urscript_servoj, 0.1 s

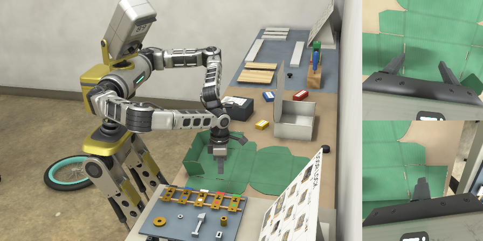R joints 101 40 -112 87 -82 76 -148, 501 -221 91, 0 -3 -100, 22 -97 3, 0. L joints 91 18 -101 99 -104 76 -100, 454 16 82, 24 -2 -97, -6 -100 1, 87. Torso joints 381. Base. Camera 836 -1519 989, -31 84 -46, 95 31 -6
servoj([1.7545, 0.6910, -1.9590, 1.5243, -1.4355, 1.3278, -2.5759]) # right
rq_move(255) # right
servoj([1.5965, 0.3222, -1.7637, 1.7316, -1.8180, 1.3256, -1.7417]) # left
rq_move(53) # left
set_torso([0.381])
set_base([0.000, 0.000, 0.0000])

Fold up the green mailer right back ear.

servoj([1.6794, 0.6052, -1.9710, 1.2930, -1.4489, 1.3097, -2.5676]) # right
servoj([1.5256, 0.2578, -1.8139, 1.6485, -1.9015, 1.2957, -1.6422]) # left
set_base([0.000, 0.000, 0.0001])
